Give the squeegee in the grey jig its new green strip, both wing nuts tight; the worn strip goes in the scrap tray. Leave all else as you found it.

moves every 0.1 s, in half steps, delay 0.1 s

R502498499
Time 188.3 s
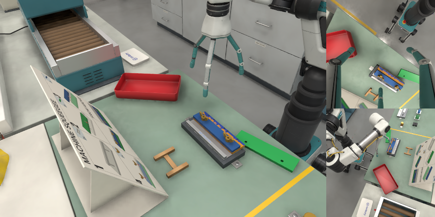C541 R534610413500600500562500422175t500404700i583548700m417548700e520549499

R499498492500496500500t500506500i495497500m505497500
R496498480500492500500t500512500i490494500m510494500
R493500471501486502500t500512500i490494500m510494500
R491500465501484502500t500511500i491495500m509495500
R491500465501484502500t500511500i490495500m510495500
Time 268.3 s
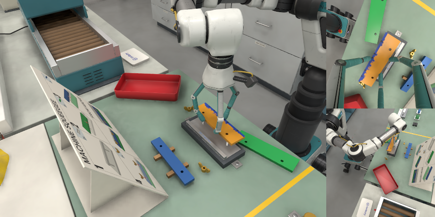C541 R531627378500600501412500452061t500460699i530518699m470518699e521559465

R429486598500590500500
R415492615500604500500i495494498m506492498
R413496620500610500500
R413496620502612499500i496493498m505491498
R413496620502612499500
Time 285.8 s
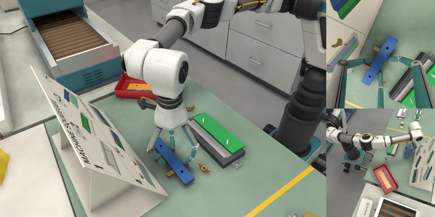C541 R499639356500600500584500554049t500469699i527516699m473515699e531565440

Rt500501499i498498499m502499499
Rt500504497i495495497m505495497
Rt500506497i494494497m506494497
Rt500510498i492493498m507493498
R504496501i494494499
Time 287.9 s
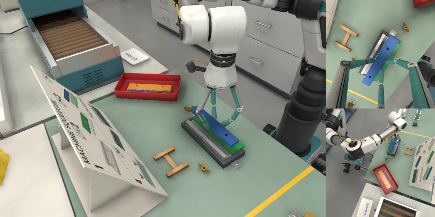C541 R533627377499600499584501554034t500472700i517512698m483512698e522553465

R507508502
R504504501i499493499m501493499
hold
hold
hold
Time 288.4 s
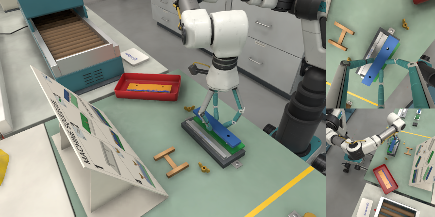C541 R534629377500600500584500554034t500472700i518512698m483512698e522554465

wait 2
R504498501
R504500501t500510497i500493499m500493499
R502502499
R502502499
R502502499
R504504501
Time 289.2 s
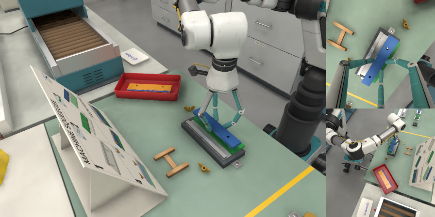C541 R533630377500600500584500554034t500471699i518512698m482512698e522554465

R504504501
R502506499
R502506499
R502508499
R504510499
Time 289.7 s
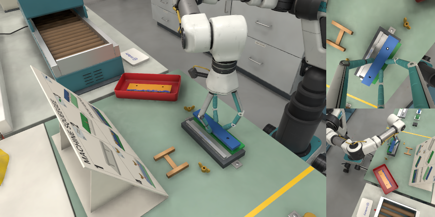C541 R534631377500600500584500554034t500471699i518512698m482512698e522555465

R502510499
R503510501
hold
hold
R504498499
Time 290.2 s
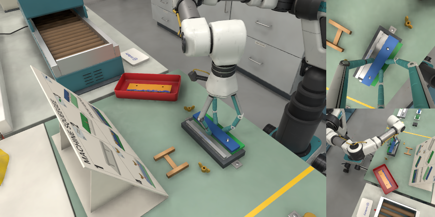C541 R533634377500600500584500554034t500471699i518512698m482512698e521556465

hold
hold
Rt500505499i500497500m500496500
R503498501t500499500i500499500m500499500
Ri501500500m499500500
Rt500499500i502501500m498501500
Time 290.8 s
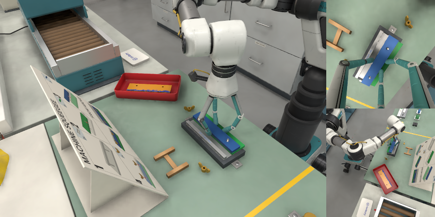C541 R534634377500600500584500554037t500470699i518512698m482512698e521556465

R502498499t500499500i503501500m497501500
Rt500498500i503501500m497501500
Rt500495500i507503500m492504500
Rt500497500i507503501m492503501
Rt500499500i506502501
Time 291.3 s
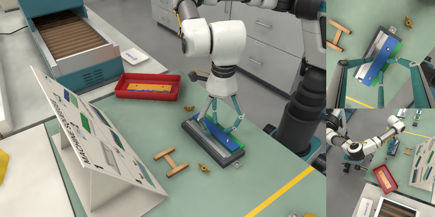C541 R533634377500600500584500554051t500465699i526516699m474516699e521556465

Rt500501500m497501501
R504490499i503501500
R504482499i502501500m497501500
R504474499m498501500
R503472501t500502500i498499500m503498500
R503472501t500508500i493496500m508495500
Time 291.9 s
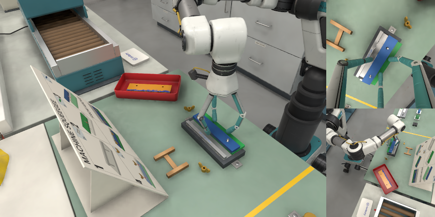C541 R534631377500600500584500554055t500466699i529517699m470517699e522555465

R501474502500498500500t500511500i490494500m510494500
R499476509500492500500t500504499i495497499m505497499
R492480520500480500500t500501500i500500501m501500500
R477484547500456500500i500500501m501500500
R461488575500430500500t500505500i494497499m506497499e483506577
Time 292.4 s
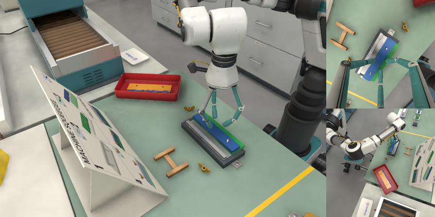C541 R533627378500600500582500558037t500474699i522513699m479512699e521554467

R446492606500402500500t500501500i498499500m501499500e480510609
R437496623500386500500t500502500i497498500m502499500e483516625
R437508625500384500500i501500501m498501501e489524621
R444518613500394500500
R461530580503422501500i501501500
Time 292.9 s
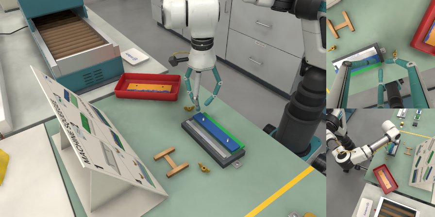C541 R521626400500600499526501597030t500478699i518510699m482511699e518556490

R477536547503452501500
R493532519503478501500
R499524504
R503512501500498500500
hold
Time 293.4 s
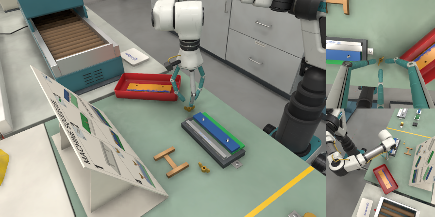C541 R515633411500600500489500599031t500478699i519511700m481511700e518561500

hold
R504498499
hold
R502502499
R502516499500502500500
R503534501500504500500
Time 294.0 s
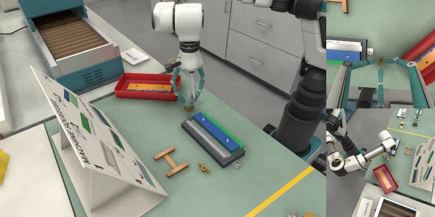C541 R515634411500600500489500599031t500478699i519511700m481511700e518561500

R503540501
R504534499t500502500i498498500m502499500
R502520499t500507500i493496500m507496500
Rt500503500i498499500m502499500
Rt500504499i494496498m506496498
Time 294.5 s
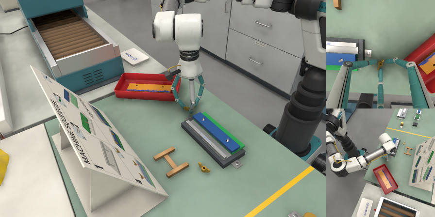C541 R515641411501600500490500600022t500483699i515509700m485509700e517564500

Rt500501500i498499500m502499500
Rt500503501i497498501m503498501
R504498499t500503501i498499501m502499501
Rt500504500i497498500m503498500
R504496499t500504499i495497498m505497498
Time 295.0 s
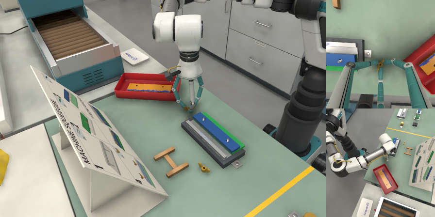C541 R515642411501600500490500600015t500486700i512507700m488507700e517564500

R504486501t500507497i490494496m510494496
R504468499500498500500t500511496i486491494m513492494
R504440494500480500500m512493495
R508422485501454502500e503468491
R513424475501420502500t500506498i492494497m506496498e502470474
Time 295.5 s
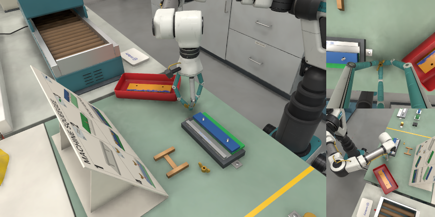C541 R515637411501600500487500599010t500488699i510506699m491505698e517563500

R517440467500392500500e501480470
R517462463500374500500i491493496m507496497e499492465
R517478461500368500500t500508497i490492495m509495496e499498465
R519488460500366500500t500509497i488491495m511494496
R519492460500366500500t500510497i488491495
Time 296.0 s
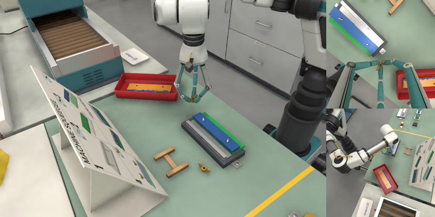C541 R518626404500600500421500562010t500487699i510506699m491505699e518558493

R517496461500366500500
R517498461500368500500
R517498461500368500500i488490495e502502466
R519498460498368501500
R517498461498368501500
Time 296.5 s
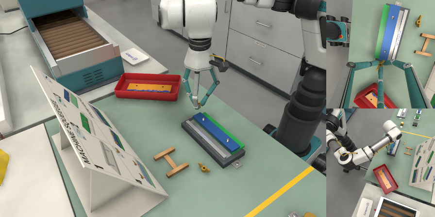C541 R522625395501600500410501457010t500488699i510506699m492505699e518559482

R517500463498374501500
R516504470501396502500
R512508477501422502500
R508510487500454500500
R504512494500476500500
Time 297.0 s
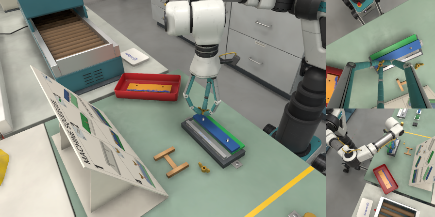C541 R524626388500600500464500407010t500488699i510506699m492505699e518561477

R504510499
R504506499
R504502499
hold
hold
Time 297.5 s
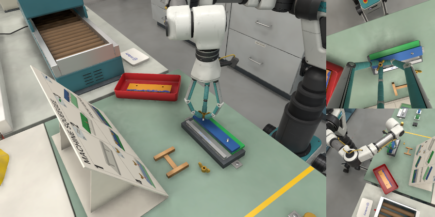C541 R524628388500600500474500403010t500488699i510506699m492505699e518562476

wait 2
R502498499i488489494m510494496
R501500497
hold
R502502499
R502502499
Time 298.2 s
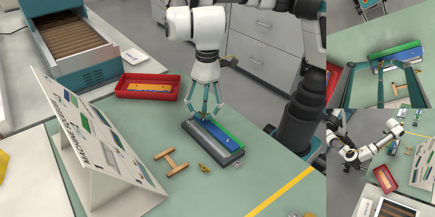C541 R524629387500600500474500403010t500487699i510505699m492505699e518562476

R504502501
R504502501
R504502501
R502502499m509494496
R502502499
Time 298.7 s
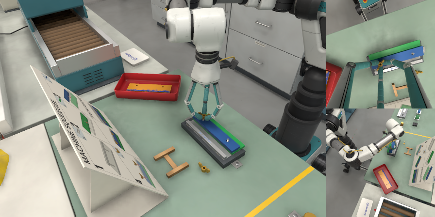C541 R524630387500600500474500403010t500487699i510505699m492505699e518563476

R502502499
R504502501
R504502501
hold
Rm508494497
R502498499
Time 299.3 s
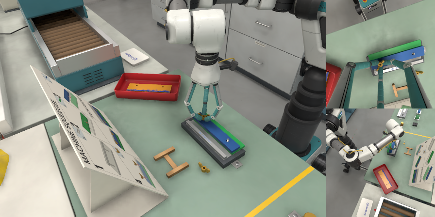C541 R524631387500600500474500403010t500487699i510505699m492505699e518563476

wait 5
R503498501500524500500
R503498501500550500500
R503498501500590500500
R503498501500620500500
R503498501500640500500t501507497i490495496m501493498
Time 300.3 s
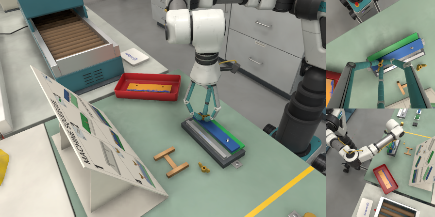C541 R524631387500600500442500418010t500487699i511503699m493507699e518563476

R503498501500646500500i490497497e501492502
R503498501500648500500t501508497m501491498
R503498501501648502500t501508498i491497497
R503498501500650500500
R504498501500650500500t500506498i493497498m502494499
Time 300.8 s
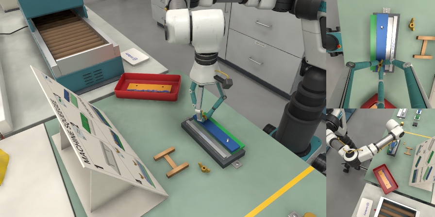C541 R524631388500600500400500503010t500487699i510504699m491506699e518561476

R504498501500648500500t500502499i498499499m501498499e501492502
R504498501500646500500t500499500i501500500m500501500
R504498501500646500500i502501500m499500500
R504498499501648502500t500498500i502501500m497499500
R504498499501648502500t500498500i502502500m496499500
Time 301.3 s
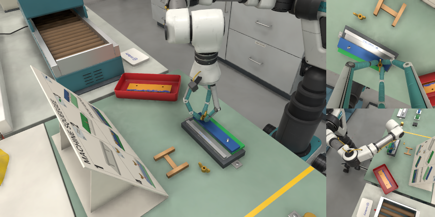C541 R524631388501600500469500595014t500485699i512504699m492510699e518560477

R505496496500646500500t500497500i502501500m495499500e502490499
R505496496500646500500t500499500m495498500
R505496496500646500500t500501500
R505496496500646500500m495496501
R503494497500646500500m494496501e502488499
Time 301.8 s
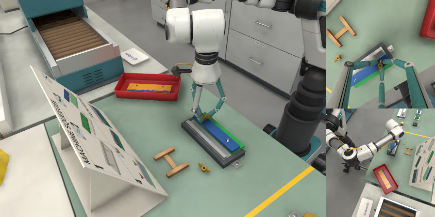C541 R524631388500600500563500577018t500483699i514506699m490511698e519558477

R503494497500646500500m494496501
R503494495501648502500
R501494496501648502500m495495500
R501492496501648502500
R499492498500646500500m495495500e503484503
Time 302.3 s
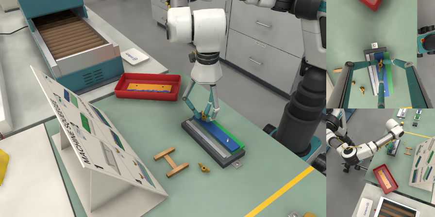C541 R525630387500600500595500467018t500484699i514506699m487509699e519554476

R500494500498644501500
R498494501498630501500m497496500
R499496503500610500500m498496500
R499496503500570500500m499497500
R501498502500534500500m500497500
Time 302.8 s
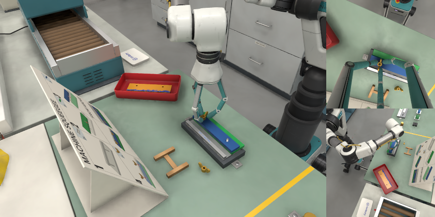C541 R525630387500600500533500406019t500484699i514506699m485508699e520552476

hold
Rm501497499
hold
R502494499500496500500m501497499
R502480499500478500500m501497499
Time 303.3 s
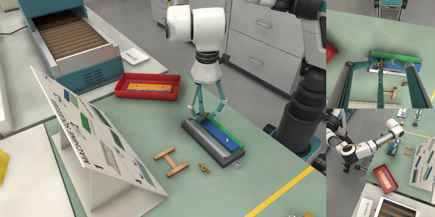C541 R525630387500600500518500402019t500484699i514506699m486508699e520552477

R503466501500452500500m502497499
R503468501501416502500
R504480501501388502500
R504492499501372502500t500499500i502502500m499502501
R502498499500366500500t500498500i502503500m497503501e497510499
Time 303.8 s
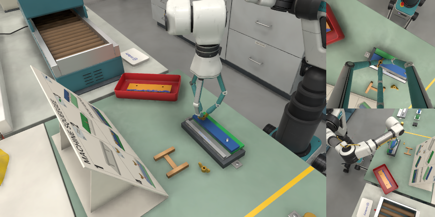C541 R524625388500600500558500418017t500484699i514506699m487506698e520551477

R503498501500364500500i502503501m497503501
R503498501500362500500
R504498501500362500500
R504498499500362500500
R502498499501364502500
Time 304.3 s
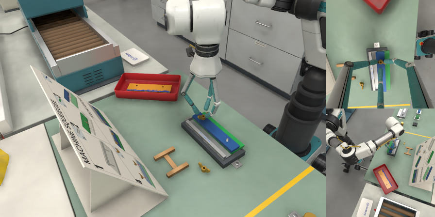C541 R524625388500600500600500507024t500482699i516509700m484509699e519554477

R502498499501364502500
R503498501500362500500t500499501e498510501
R504496501500362500500
R503496501500362500500
R503498501500364500500
